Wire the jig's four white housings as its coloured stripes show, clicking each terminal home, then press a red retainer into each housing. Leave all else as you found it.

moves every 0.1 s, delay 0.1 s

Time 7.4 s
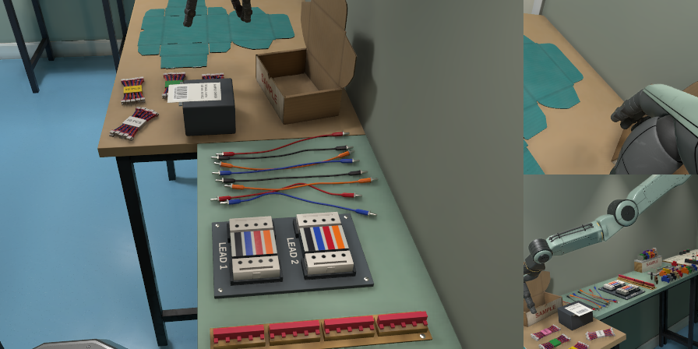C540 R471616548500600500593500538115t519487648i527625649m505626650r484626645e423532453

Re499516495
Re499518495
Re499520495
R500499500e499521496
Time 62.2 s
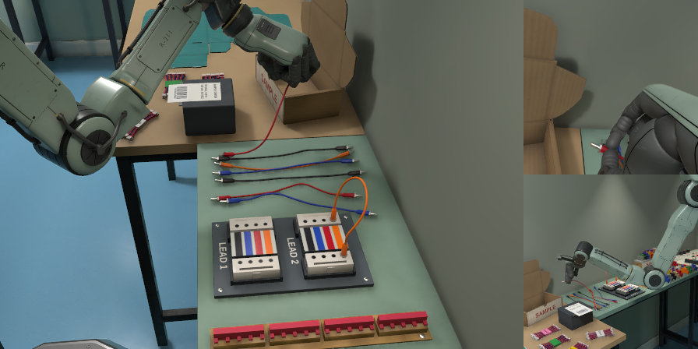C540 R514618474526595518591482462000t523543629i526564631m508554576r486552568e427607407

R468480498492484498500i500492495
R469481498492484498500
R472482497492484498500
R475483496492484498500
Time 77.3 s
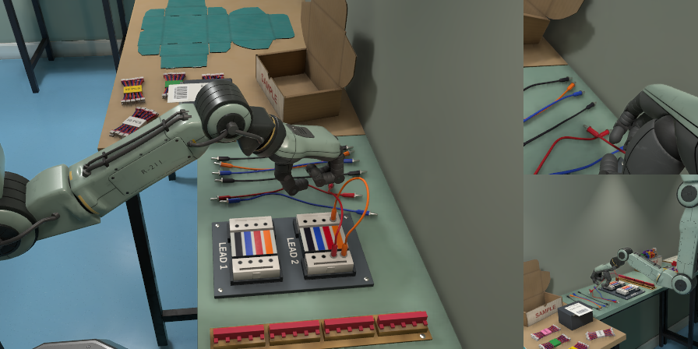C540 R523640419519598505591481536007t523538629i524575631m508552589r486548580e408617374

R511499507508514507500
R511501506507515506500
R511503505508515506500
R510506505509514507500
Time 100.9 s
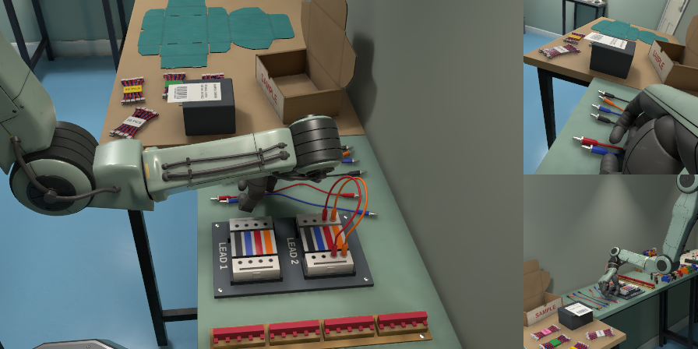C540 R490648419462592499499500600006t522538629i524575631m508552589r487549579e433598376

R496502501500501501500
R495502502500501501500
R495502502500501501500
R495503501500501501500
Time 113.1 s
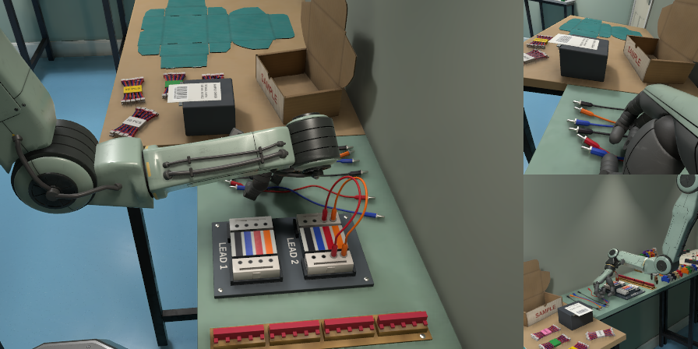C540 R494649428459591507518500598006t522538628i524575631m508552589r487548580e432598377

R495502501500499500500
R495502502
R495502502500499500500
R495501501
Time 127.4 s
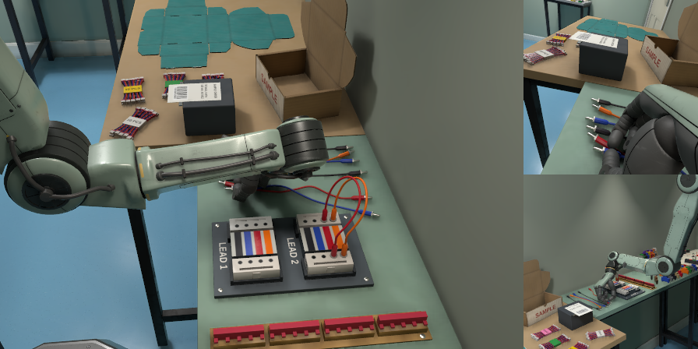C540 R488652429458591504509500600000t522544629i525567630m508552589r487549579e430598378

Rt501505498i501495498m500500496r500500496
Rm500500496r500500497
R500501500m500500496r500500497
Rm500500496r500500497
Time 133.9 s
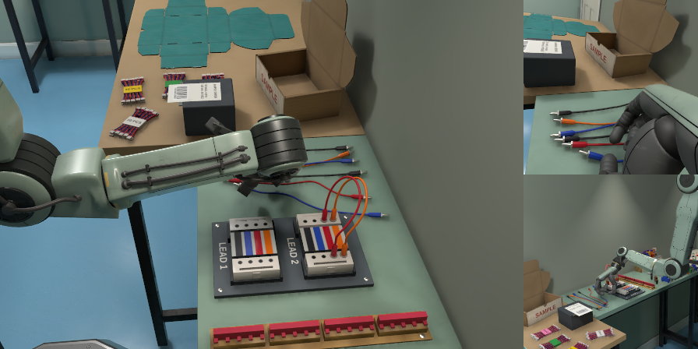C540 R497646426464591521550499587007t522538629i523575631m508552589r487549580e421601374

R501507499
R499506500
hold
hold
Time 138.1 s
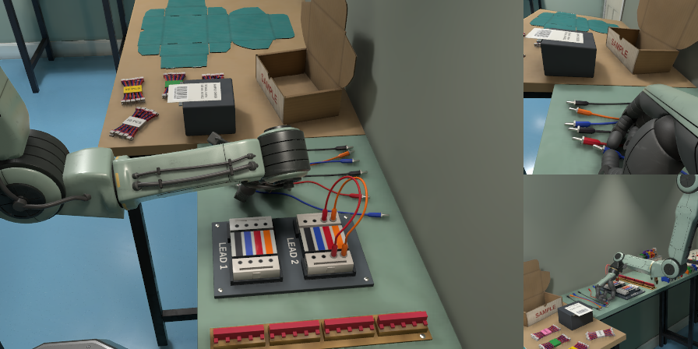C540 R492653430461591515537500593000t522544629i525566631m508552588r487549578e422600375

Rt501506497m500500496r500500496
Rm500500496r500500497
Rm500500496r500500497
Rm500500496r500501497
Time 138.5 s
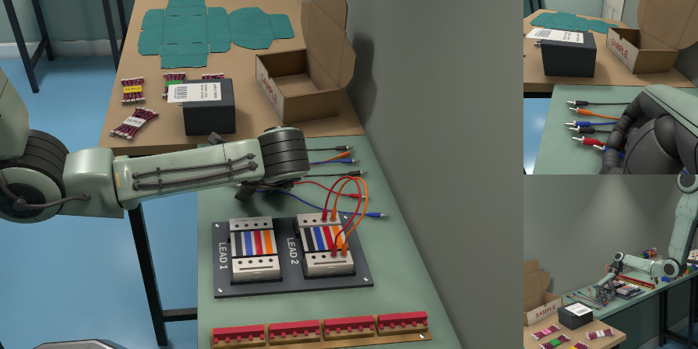C540 R492653430461591515537500593000t522544628i525566631m508553582r487549573e422600375

hold
Rm500500496r500501497
hold
Rm500501497r500501497
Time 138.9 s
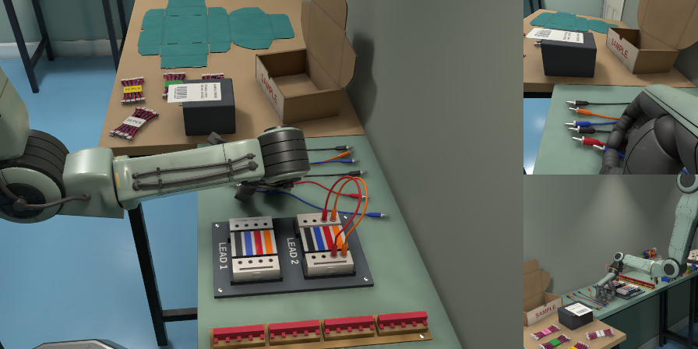C540 R492653430461591515537500593000t522544628i525566631m508553578r487550570e422600375

hold
R499500500
R499498500
R500495500
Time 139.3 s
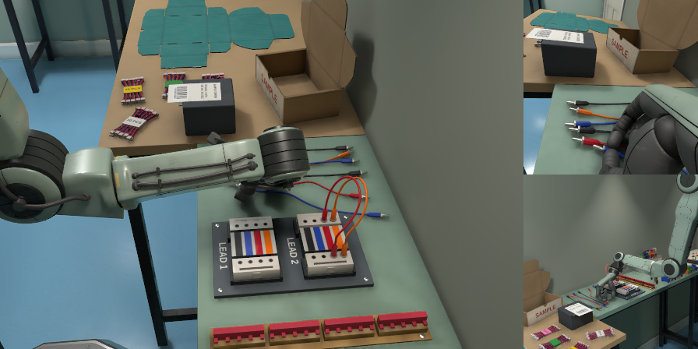C540 R491653430461591515537500593000t522544628i525566631m508554577r487551568e422600375

R500490500t501504499i501495498r500501499
R500487500t501503499i501496498m500500501r500500501
R500485500m500500503r500499503
R500486500m500499504
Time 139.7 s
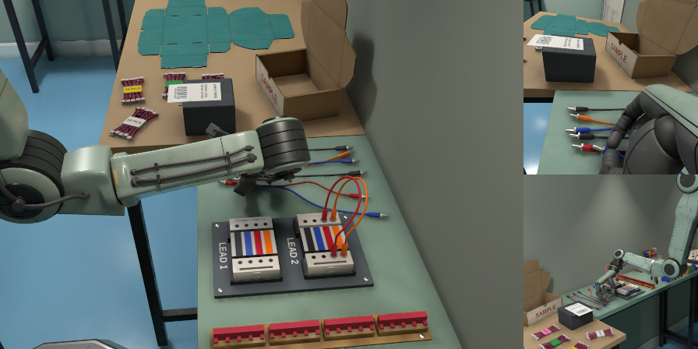C540 R491648430461591515537500593000t522544629i525565631m508554577r487551568e422600375

R501490500r500499503
R500495500
R500498500
R500499500
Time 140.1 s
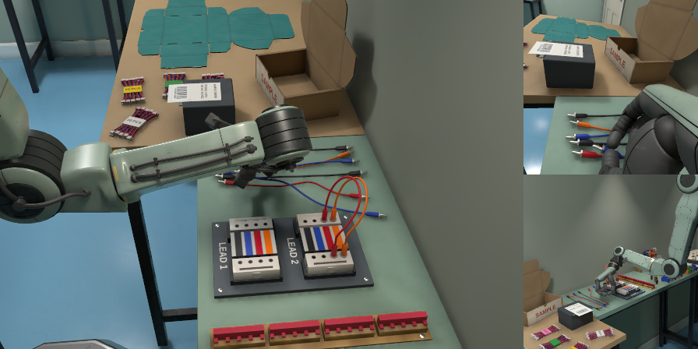C540 R491644430461591515537500593000t522544629i525565631m508553581r487550572e422600375

hold
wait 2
R503492498500499498500t500504498m500500501
R506482497499498496500i500495498m500500499r500500499
R509477496499497494500t500505498m500501498r500501498
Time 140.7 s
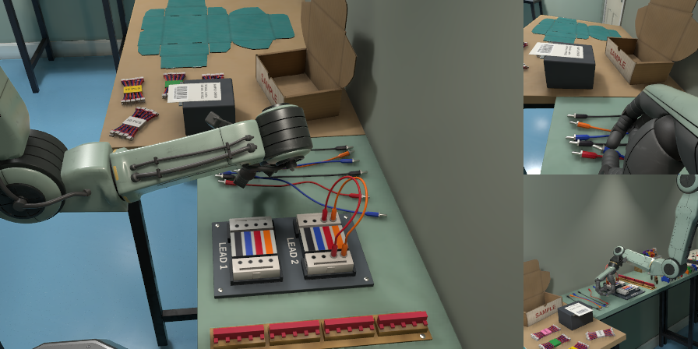C540 R492643430462591515536500593000t522544629i525565631m508553581r487550572e423600375

R510475495499496493500i501495497m500501497
R513471493498496492500r500501498
R517467491498495490500m500500498
R520464490498494489500t501506497i501494496r500501498
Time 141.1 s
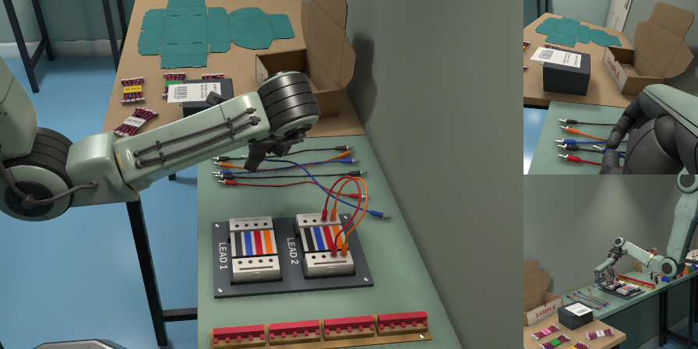C540 R497632427472595511531498595000t522544629i525565631m508554578r487551570e426599376

R522463489498494488500t501505498i501495497m500500498
R522463490497494486500i501494497
R520464491497493485500i501495497
R516467493497493485500
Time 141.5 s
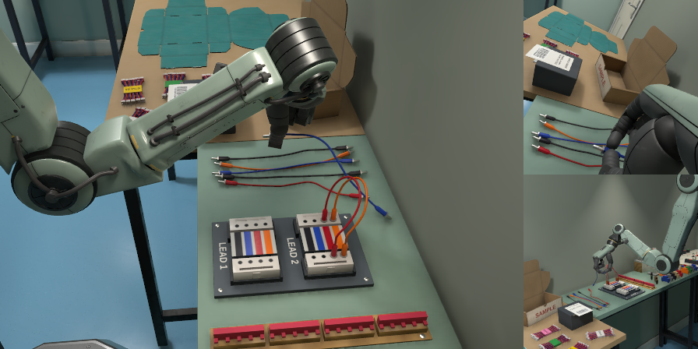C540 R509613422494600506521496598000t522544629i525565631m508554576r487552568e436596376

R512469495498493485500
R506471499498492485500
R501473503497492485500m500500501
R495476506497492485500
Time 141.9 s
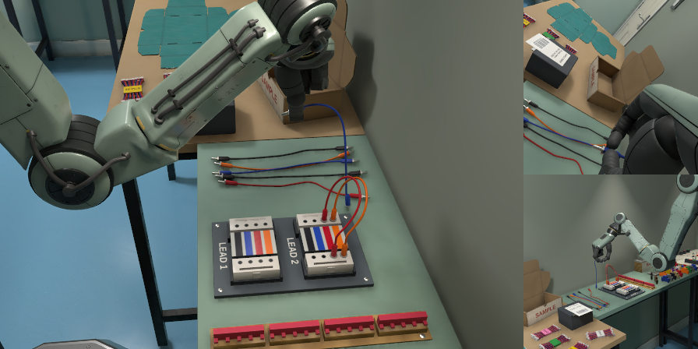C540 R514601420514599503510495599000t522544629i525565631m508553576r487552568e439595377

R491479509498493486500
R488482510499494487500
R488486510499494489500
R489490509499495492500
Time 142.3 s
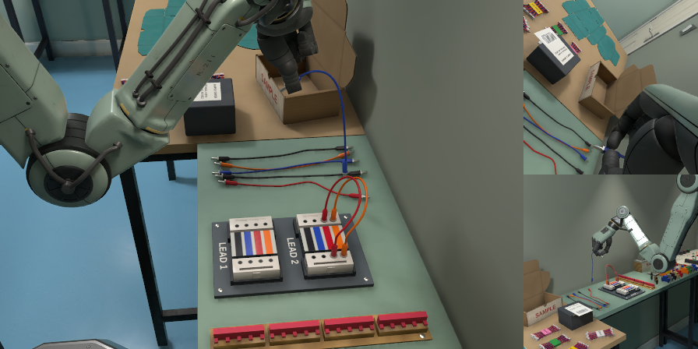C540 R511591423535593503498498600000t522544629i525565631m508553577r487552568e436596379

R490493508499496493500
R492495506500497495500
R494497505500498497500
hold
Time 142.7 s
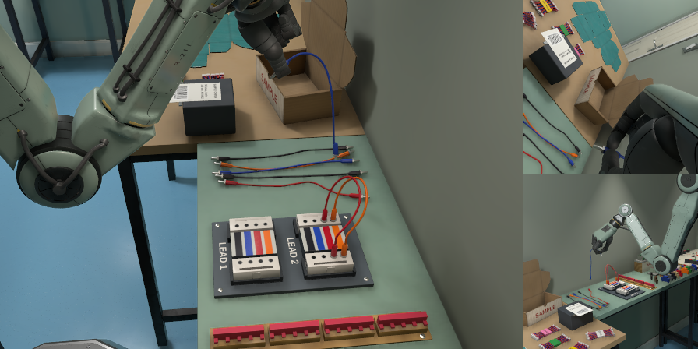C540 R507587427545589504491500600000t522544629i525565631m508553577r487552568e433597380

R500500501500499500500
R500501500
hold
hold
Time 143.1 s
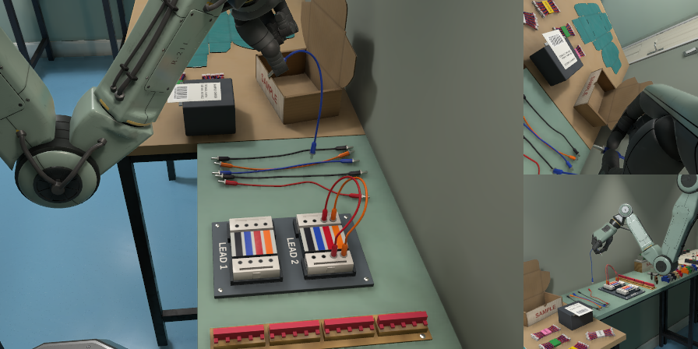C540 R507587428546588505490500599000t522544629i525565631m508553577r487552568e432598380

hold
hold
hold
hold
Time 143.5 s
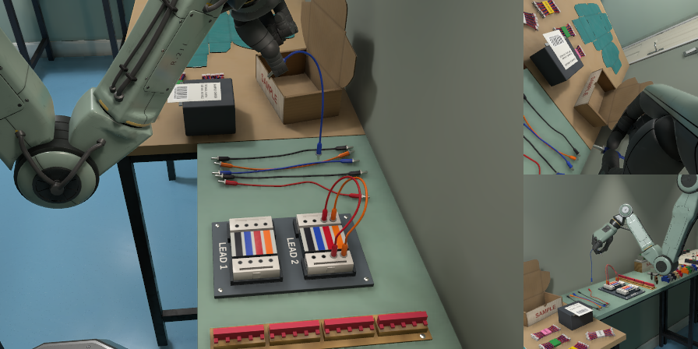C540 R507587428546588505490500599000t522544629i525565631m508553577r487552568e432598380

hold
hold
hold
hold
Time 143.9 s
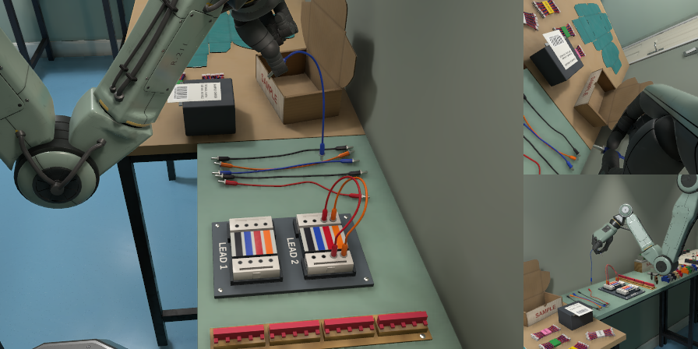C540 R507587428546588505490500599000t522544629i525565631m508553577r487552568e432598380

hold
hold
hold
hold
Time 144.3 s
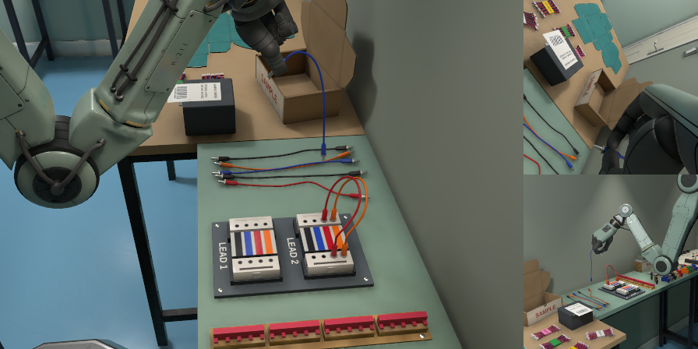C540 R507587428546588505490500599000t522544629i525565631m508553577r487552568e432598380

hold
R500503500
R499507499
R498512499
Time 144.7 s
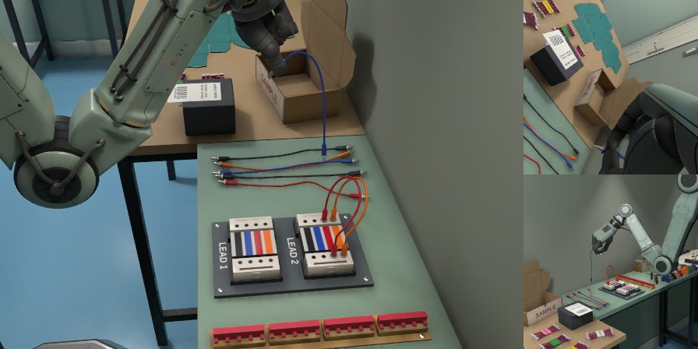C540 R507588428546588505490500599000t522544629i525565631m508553577r487552568e432598380

R498516498500500499500
R498520498
R498522498
R497523498
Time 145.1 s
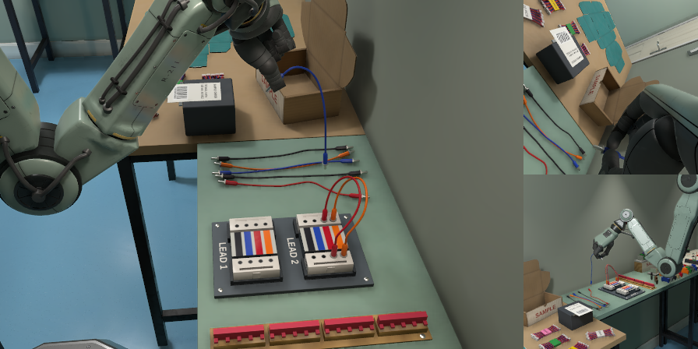C540 R506595427547588505490500599000t522544629i525565631m508553577r487552568e425599378

R496523497
R492522494501500498500
R487522489502499496500
R480523478502497496500
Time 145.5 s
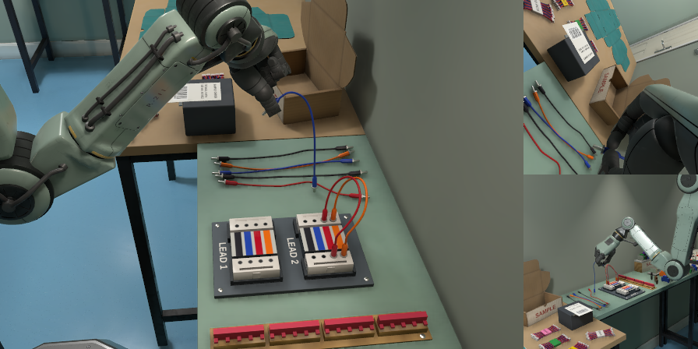C540 R503606425548587506490499599000t522544629i525565631m508553577r487552568e411602374

R476525467503495495500
R479523461503495495500
R486520459503495495500t500506497i501494497
R501520459503498493500t500507496i501493496m500500499
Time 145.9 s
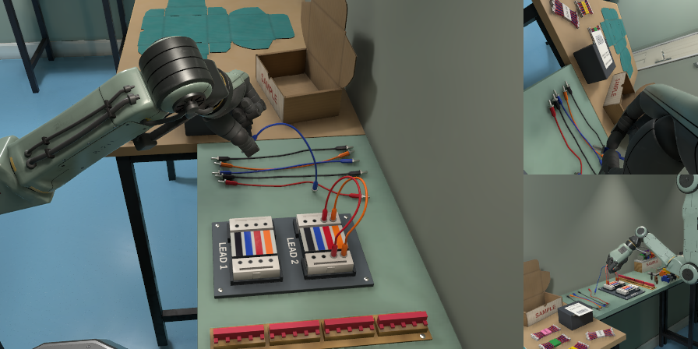C540 R494616410554583514482495598000t522544629i525565631m508553577r487552568e393602372

R516520460502501490500t501508496i502492496
R528519464501503488500t501509496i502491495
R535518468501505487500t501510495
R538518471500506487500i501491494m500501500
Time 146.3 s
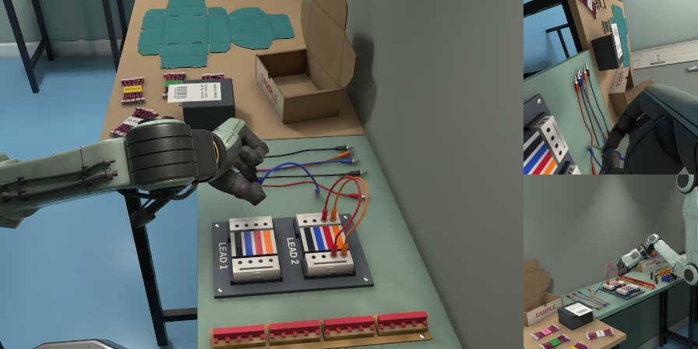C540 R501623395565574517482493598000t522544629i525565632m508553576r487552568e392602374

R538518474500506488500r500500499
R536517479500505490500
R532517484500504491500
R523513490500502493500
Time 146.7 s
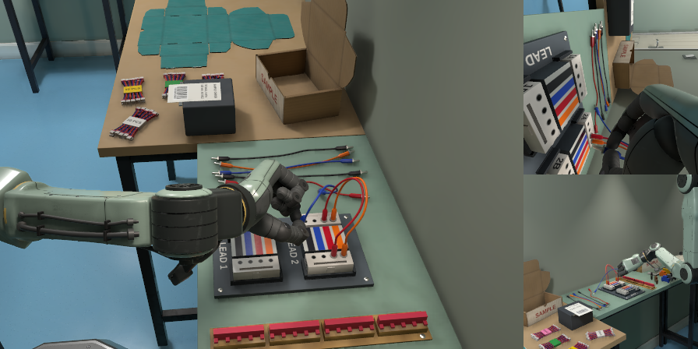C540 R519632383579560512489494599000t522544629i525565631m508554576r487552567e400602372

R515509496
R508504499t501509496i502491495
R503501500500500499500t501506497i501494496
Rt501505498i501495497
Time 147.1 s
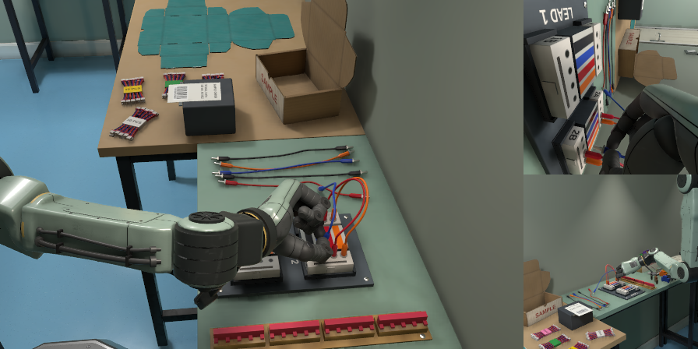C540 R525635381582556511490495599000t522544629i525565631m508554576r487552567e403602371

Rr500500501
hold
hold
R500502500499501498500
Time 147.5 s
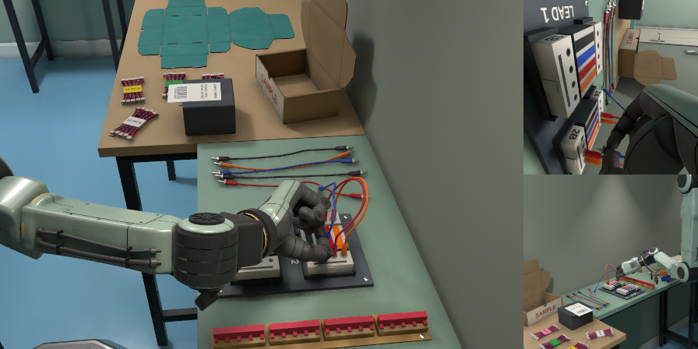C540 R525635381583555511490495599000t522544629i525565631m508554576r487552568e402602372

R501504500499501496500
R501505500499500495500
R501505500499500495500
R501505500500500496500
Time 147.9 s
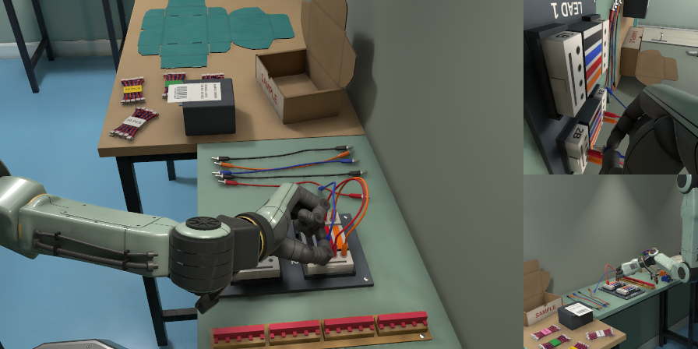C540 R525637381586551510490497599000t522544629i525565631m508554576r487552568e400602372

R500504501
R500505500500500500500
R500505500
R499503500
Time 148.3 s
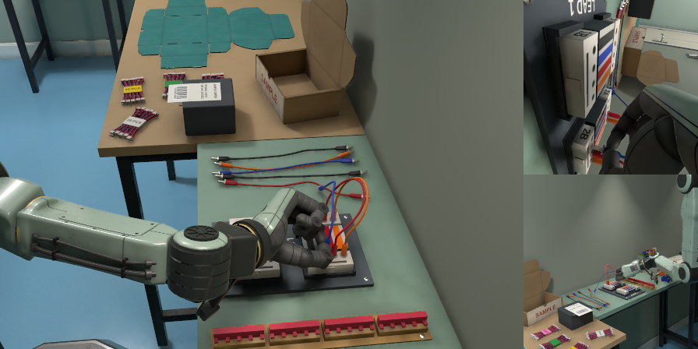C540 R526639381587549510490497599000t522544629i525565631m508554576r487552568e400602372

R498502500
R498503499
R498503499t501506497
R498502499i501493496
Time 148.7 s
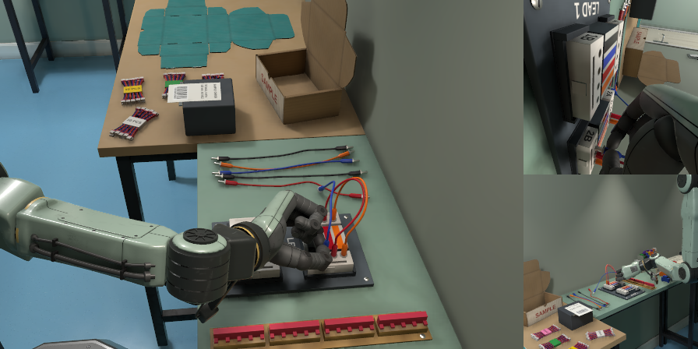C540 R525639381587548510490497599000t522544629i525565632m508554576r487552568e400602372

Rt501507496
Rt502508496i502491495
Rt502509495r500500499
Rt502511494i503488493
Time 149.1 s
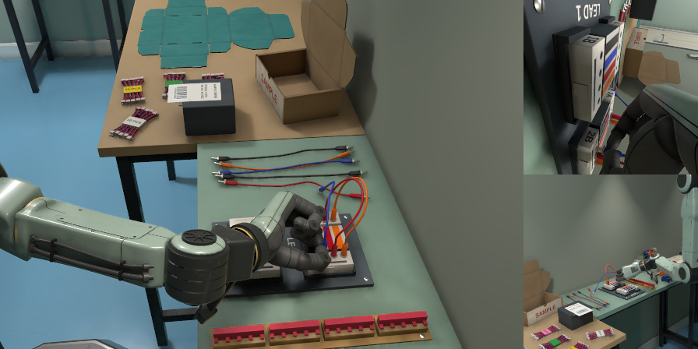C540 R525640381587548510490497599000t521545629i525565632m508554576r487552568e400602372

R499504500t503517490i504483489m500499501r500499500
R499506499t503520488i503480486r500500501
R500508499i500480486m500499500
R501509499m500500499
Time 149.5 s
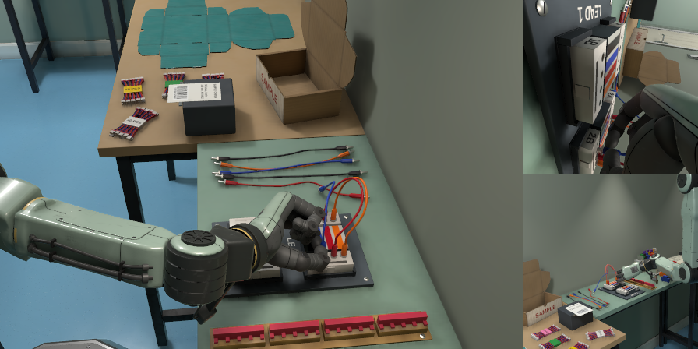C540 R524641381587548510490497599000t520545629i525566632m508553577r487551568e400602372

R500511499r500500499
R500514499
R500516499
R500519500
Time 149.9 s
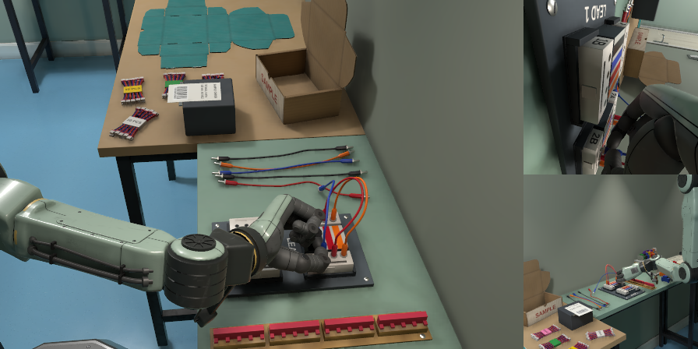C540 R525641381587547510490497599000t520546628i524566632m508554576r487552567e400602372

R499518500
R499519500
R499515500
R499511500
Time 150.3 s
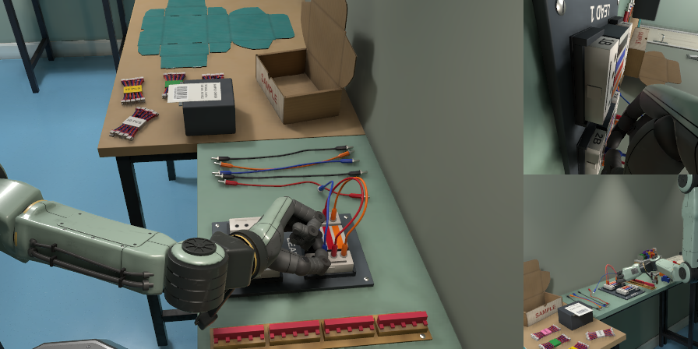C540 R525642381588547510490496599000t520546628i525566632m508554576r487552567e400602372

R499508500
R499505500
hold
hold
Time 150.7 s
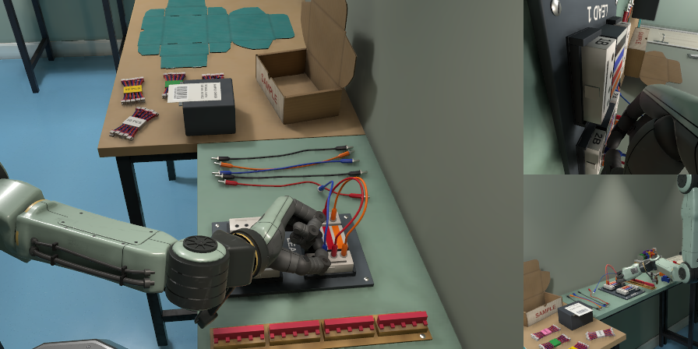C540 R525642381587548510490496599000t520545628i525566632m508554576r487552567e400602372

R499503500t504515492i504484490
R499502500t501505498i501494497
Rt500499500i500501500
R498501500
R494496499500501501500t500498500i500501500
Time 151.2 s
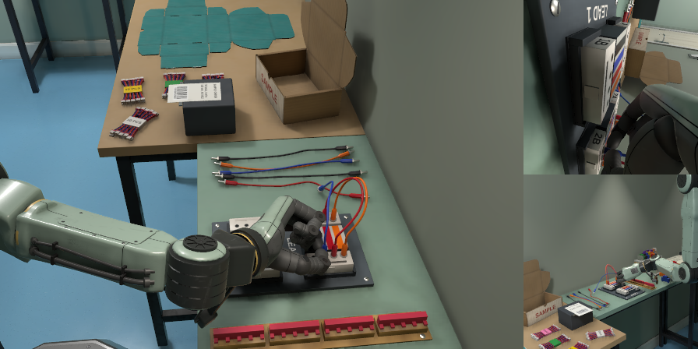C540 R525642381587549510490497599000t520545629i524566632m508554576r487552567e400602372

R489489499501502503500i500501500
R485480502503505507500t500496500i500503500
R485474507505508510500t501494500i499508499m500499506r500498505
R492477517506511511500t501494500m500499507r500497507
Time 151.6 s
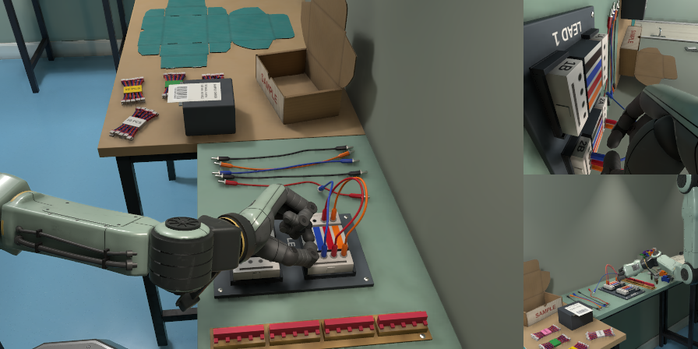C540 R519636381583555507497493600000t520542629i524569632m508554576r487551567e395602374

R502481527507513511500t501497500m500501508r500498509
R507484532508513511500t501499500m500500507r500499507
R508486533509512510500m500500506r500500505
R509488533510512509500t501500500r500500503
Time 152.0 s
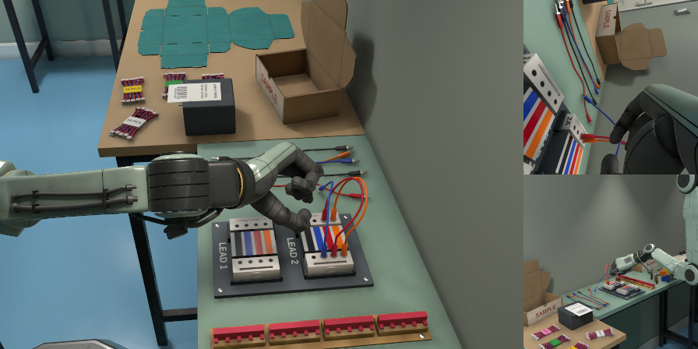C540 R519628393573569498518484597007t521538629i524575631m508553586r487549577e391602373

R510491533510513509500m500500502
R509495530510513509500m500500502
R508499526510513508500
R507504522510513509500
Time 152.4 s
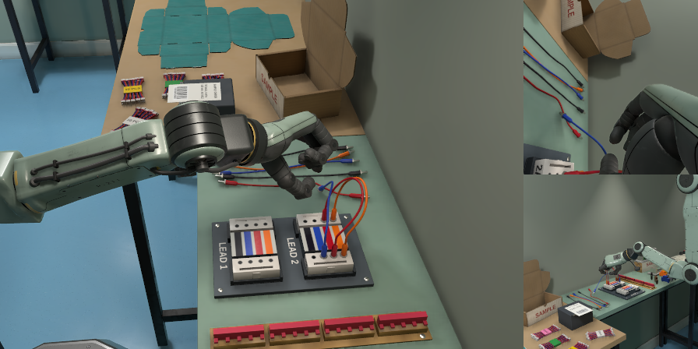C540 R523625407560580495543473586007t522538629i524575631m508552589r487549579e396602371

R506509518509513509500
R505513513509513509500
R504516510510513510500
R504518507510513510500
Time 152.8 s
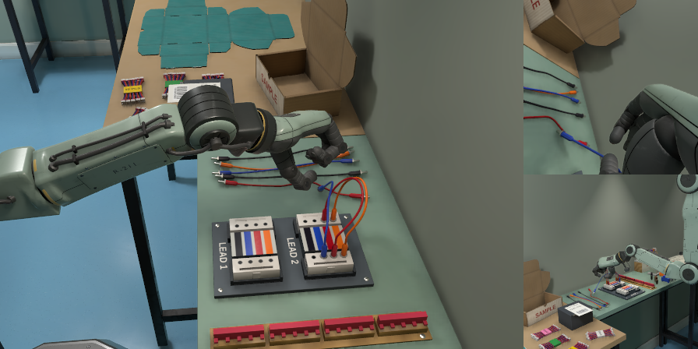C540 R525631414546589496564470571007t522538629i524575631m508552590r487549579e400602371

R504518505509513509500
R503516505509513509500
R503514505509514509500
R504511506509514508500
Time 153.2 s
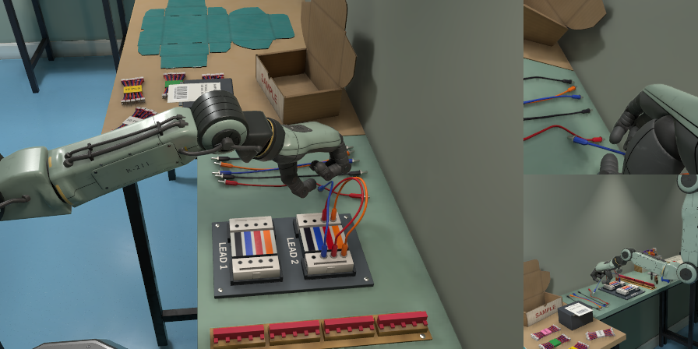C540 R526638416534594500579472555007t522538629i524575631m508552590r487549579e403602372

R505508506509514508500
R505506506509514508500
R505504506509514508500
R505502506509515507500
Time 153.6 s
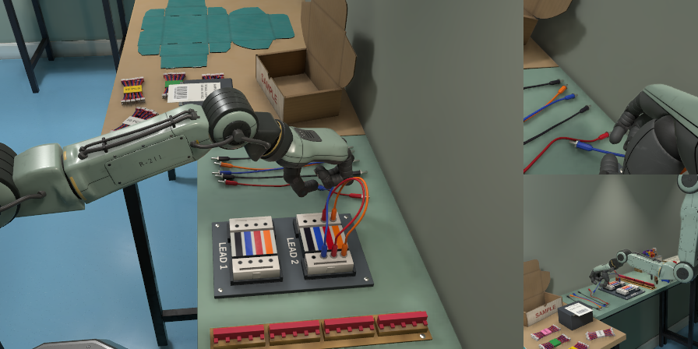C540 R527642419522597508592477532007t522538629i524575631m508552590r487549579e407602373

R505500506509515507500
R504501506509514507500
R505502506510514507500
R504504505511513507500
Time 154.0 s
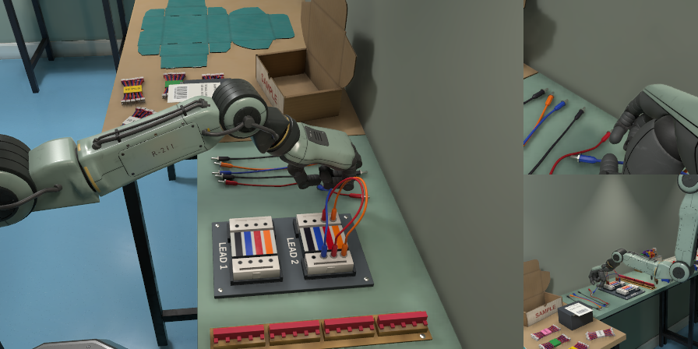C540 R529642422514597517599484507007t522538629i523575631m508552590r487549579e411602375

R504506505512512506500
R504509504512512506500
R503511503512510505500
R501510502509507504500
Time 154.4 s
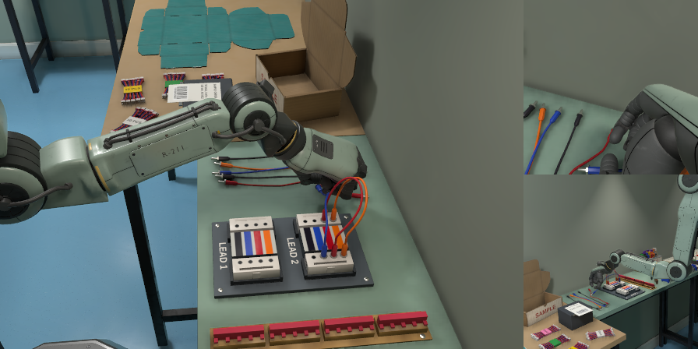C540 R531646425509593535599496485007t522538629i524575631m508552590r487549579e415601376

R500508501506504503500
R500504500504502501500
hold
hold
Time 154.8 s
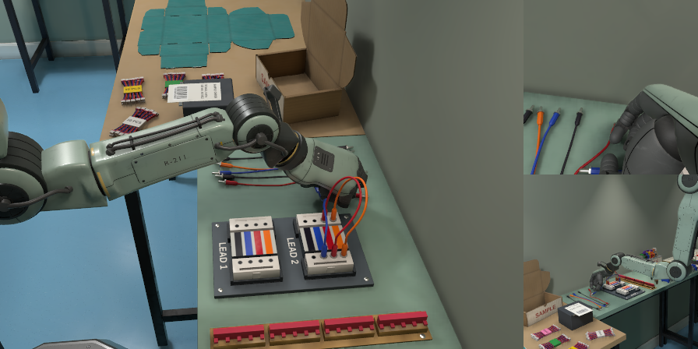C540 R531648426508591541598500481007t522538629i524575631m508552590r487549579e415601376

hold
R498495502497497501500
R495491502494494501500
R490494499494493501500
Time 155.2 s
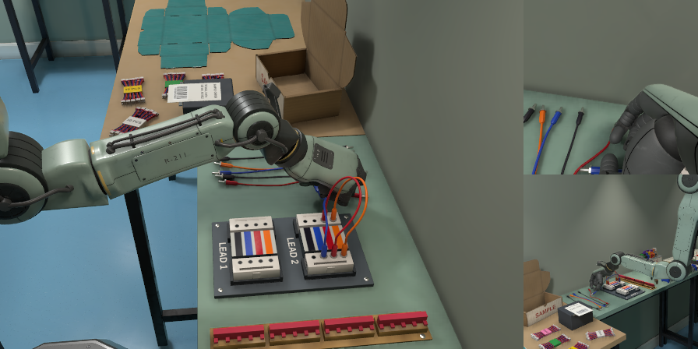C540 R530646426506593537599500485007t522538629i524575631m508552590r487549579e415601376

R486500495495493501500
R489502494497496500500
R494502496498498500500
R498501499
